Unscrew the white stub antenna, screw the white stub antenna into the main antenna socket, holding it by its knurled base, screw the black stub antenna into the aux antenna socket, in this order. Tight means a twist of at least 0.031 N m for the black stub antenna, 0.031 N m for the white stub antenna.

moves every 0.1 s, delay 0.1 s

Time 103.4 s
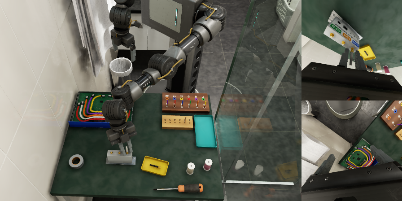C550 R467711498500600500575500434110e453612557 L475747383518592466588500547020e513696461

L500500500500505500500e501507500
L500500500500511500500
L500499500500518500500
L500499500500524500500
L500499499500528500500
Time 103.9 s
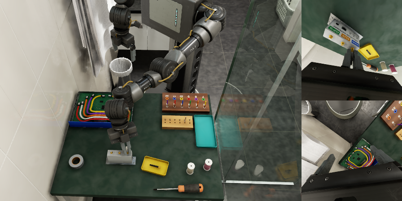C550 R467711498500600500575500434110e453612557 L475747383511592463596500529008e517707461

L500499499499530500500
L500499499499532500500
L500500500499534500500
L499500500499534499500
L499500500499535499500
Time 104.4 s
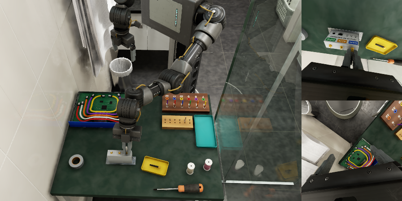C550 R467711498500600500575500434110e453612557 L474747383489592463596501473008e526721460

L499500501499536499500
L499500501499536499500
L499500501499536499500
L499500502500536500500
L499500502499535500500
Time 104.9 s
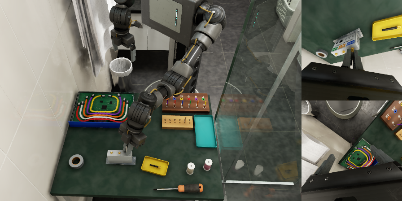C550 R467711498500600500575500434110e453612557 L474747384469592476562501421008e526722461

L499500502499534499500
L500500502499534499500
L500500502500532500500
L501500502500529500500
L501500502500527499500
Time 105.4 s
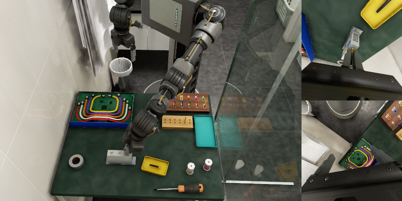C550 R467711498500600500575500434110e453612557 L473747385461592497508501400008e527711454

L501500501500523499500
L501500500500514500500
hold
hold
L500500500
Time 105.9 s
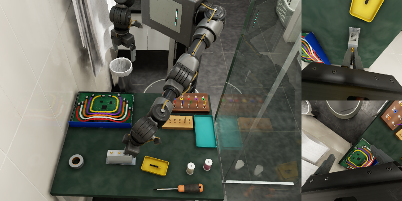C550 R467711498500600500575500434110e453612557 L473747385461592508481501402008e531700449

hold
L500500500499499500512
L500500500499498500500
L501500499500491500500
L501500500500481499500
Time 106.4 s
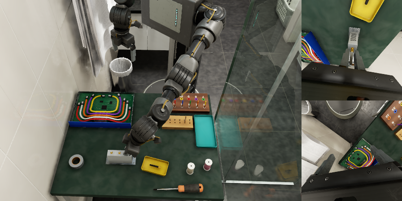C550 R467711498500600500575500434110e453612557 L474747385461592505487500401020e530704451

L500499501500472500500
L498499501500466500500
L498499499500462500500
L499500498500459500500
L501500498500458500500
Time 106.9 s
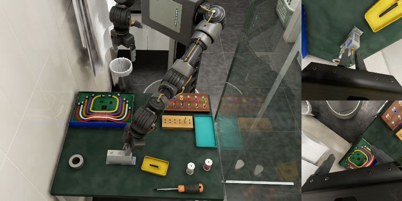C550 R467711498500600500575500434110e453612557 L473747384465592482547500412020e526721460

L501501498500457500500
L502501498500456500500
L503501498500455500500
L503500498500456500500
L503499498500457500500
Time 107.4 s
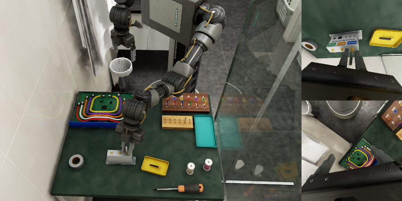C550 R467711498500600500575500434110e453612557 L475747383488592463596500471020e526722460

L503499500500458500500
L502499501500461500500e474461504
L501499501500464500500
L500499501500468499500e473448507
L500500502501477499500
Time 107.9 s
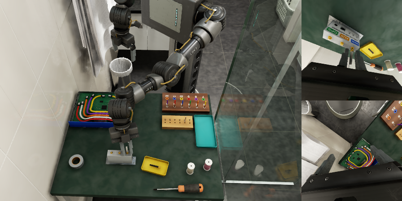C550 R467711498500600500575500434110e453612557 L475747383515592464593500537020e515701461

hold
L499500501500497501500
hold
hold
hold
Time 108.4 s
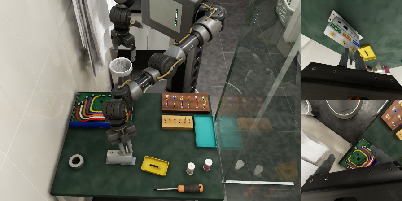C550 R467711498500600500575500434110e453612557 L475747383518592466588500547020e513695462

hold
L501500500500502500480
L501500500500505500500
L500500500500511500500
L500500500500518500500
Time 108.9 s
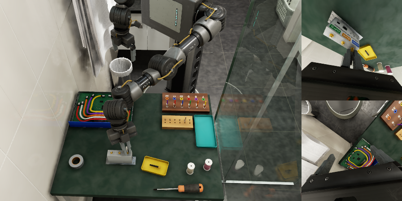C550 R467711498500600500575500434110e453612557 L475747383515592464592500539008e514700462

L500500500500524500500
L500499500500527500500
L500500500500530500500
L500500500499532500500
L500500500499534500500
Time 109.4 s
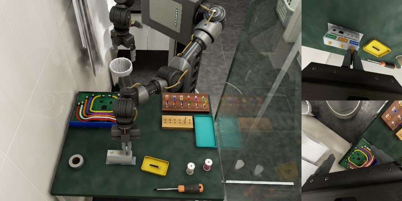C550 R467711498500600500575500434110e453612557 L475747383496592462600501492008e523717460

L500500500499535499500
L499500500500535499500
L499500501499535499500
L499500501499536499500
L499500502499536499500
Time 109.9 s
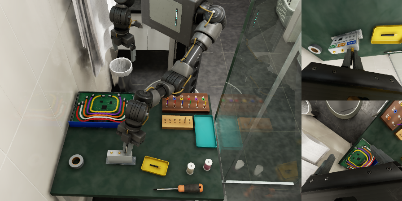C550 R467711498500600500575500434110e453612557 L474747384474592471576501434008e526723461

L499500502500536499500
L499500502500535499500
L499500502499534500500
L500500502499533500500
L500500502500532499500
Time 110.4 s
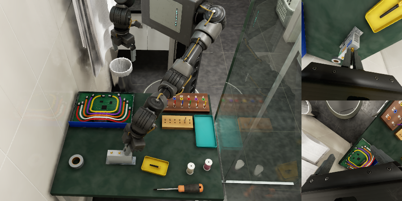C550 R467711498500600500575500434110e453612557 L473747384461592491524500403008e526716458

L501500502500530499500
L501500502499526500500
L501500501499522500500
L501500501500514499500
hold
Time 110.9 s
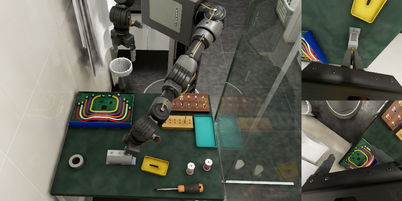C550 R467711498500600500575500434110e453612557 L473747385461592507483500402008e530702450

hold
hold
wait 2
L500500500500499500512
L501500500500496500500
L501500500500486499500
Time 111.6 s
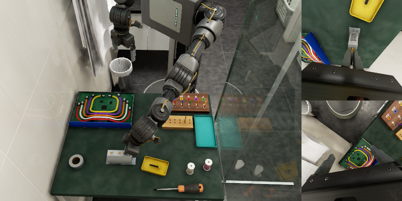C550 R467711498500600500575500434110e453612557 L474747385461592507483500401012e530703450

L500500500500476499500
L498499501500469500500
L498498500500464500500
L499499499500461500500
L500500498500459500500
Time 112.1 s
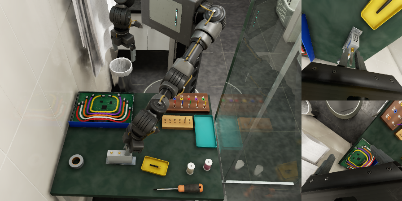C550 R467711498500600500575500434110e453612557 L474747385463592488533500405020e526719460

L501501498500457500500
L502501498500456500500
L503501498500456500500
L503500498500455499500e496487496
L503499498500456499500
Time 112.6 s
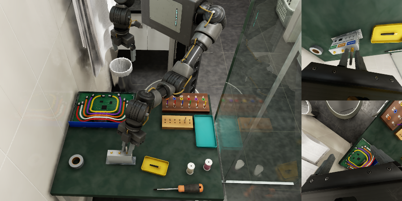C550 R467711498500600500575500434110e453612557 L474747384482592466590501455020e526722460

L503499499500457500500
L503500500500459500500
L502499501500462500500
L501499501500466500500
L499500501500472500500
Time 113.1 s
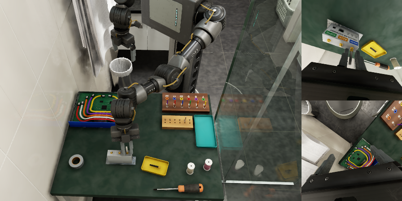C550 R467711498500600500575500434110e453612557 L476747383510592463596500527020e515703461

L499500502500483500500
hold
hold
hold
hold
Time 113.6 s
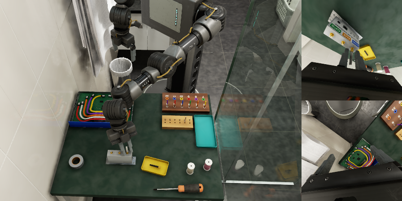C550 R467711498500600500575500434110e453612557 L476747383518592466589500546020e512695462

L499500500500502500480
L500500500500504500500
L500500500500511500500e506521499
L500500500500518500500
L500500500500524500500
